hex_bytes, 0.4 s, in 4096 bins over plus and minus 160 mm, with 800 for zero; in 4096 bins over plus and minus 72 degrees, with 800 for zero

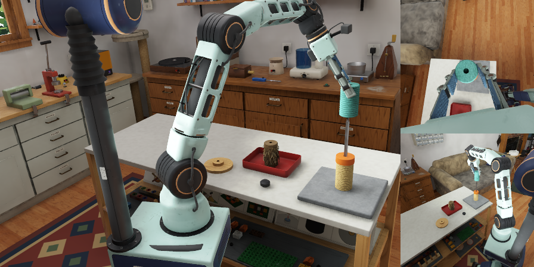R 430 346 1101, 47 87 -16, -32 0 -95, 54. Base. Camera 726, -4 38 92, 100 9 0

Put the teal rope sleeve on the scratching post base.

76780B902800800800ACF800800800
